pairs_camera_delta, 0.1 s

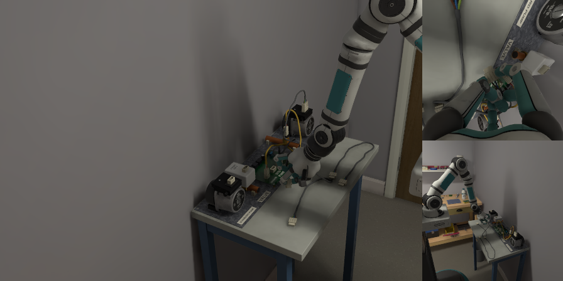R 252 129 1552, -35 59 73, -32 -80 50, 39, tips 0 28 100, 17 -3 144, 16 22 108, -16 22 108, -16 -4 144. Base. Camera 1010, -9 -85 -52

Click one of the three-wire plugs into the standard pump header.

position x=-3 y=-16 z=+22 rotation rx=+5.9 ry=-6.4 rz=-3.1 grip=-1 thumb thumb_x=+0 thumb_y=+0 thumb_z=+0 index index_x=-14 index_y=+1 index_z=-8 middle middle_x=+0 middle_y=+0 middle_z=+0 ring ring_x=+0 ring_y=+1 ring_z=+1 little little_x=+13 little_y=+2 little_z=-8 | base forward=+0 left=+0 turn_left=+0.0
